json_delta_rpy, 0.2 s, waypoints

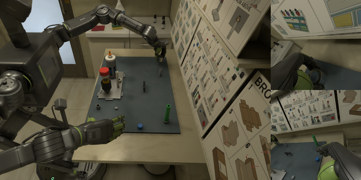R 402 -279 180, -1 82 -57, 100 1 -1, 96, tips 15 -12 123, 21 106 124, 4 106 125, -13 107 122, -28 104 102. L 648 303 73, 0 1 -100, -64 -77 -1, 34, tips 15 -20 124, 24 -69 126, 6 -69 125, -10 -42 56, -22 -42 51. Base. Camera 518 -675 674, -2 74 -67, 100 2 0

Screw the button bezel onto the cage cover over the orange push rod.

{"right": {"position": {"x": -0.2, "y": -0.2, "z": 0.0}, "rotation": {"roll": -0.1, "pitch": -0.1, "yaw": 0.0}, "thumb": {"thumb_x": 0.0, "thumb_y": 0.1, "thumb_z": 0.0}}, "left": {"position": {"x": -39.8, "y": -18.1, "z": 30.9}, "rotation": {"roll": -0.1, "pitch": 0.2, "yaw": 1.5}, "grip": 0.20, "thumb": {"thumb_x": 0.8, "thumb_y": -11.6, "thumb_z": -2.5}, "index": {"index_x": -1.1, "index_y": 7.1, "index_z": -1.5}, "middle": {"middle_x": -0.3, "middle_y": 4.6, "middle_z": -1.3}, "ring": {"ring_x": -0.1, "ring_y": 0.1, "ring_z": 0.3}, "little": {"little_x": 0.5, "little_y": 0.3, "little_z": 0.6}}}
